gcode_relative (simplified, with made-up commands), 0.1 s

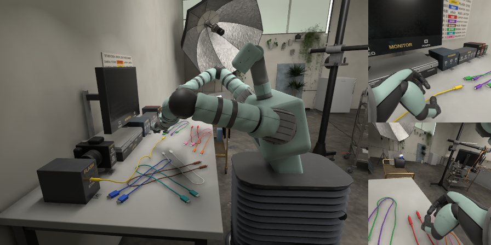R 442 -410 144, 29 -41 -87, -82 -57 0, 0, tips 15 32 90, 15 47 92, 5 36 63. L 578 -113 88, -11 -66 -74, -99 17 0, 12, tips 14 -22 90, 14 -57 92, 5 -37 62. Base. Camera 337 861 423, 12 -96 -27, -99 -11 -2

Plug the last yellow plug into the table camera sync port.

T1 G91 G1 X0.3 Y-0.3 Z-0.3
T2 G91 G1 X0.3 Y-0.2 Z-0.2 A0.0 B0.0 C0.0 S11.7
M100 (base) -0.1 -22.6 0.1
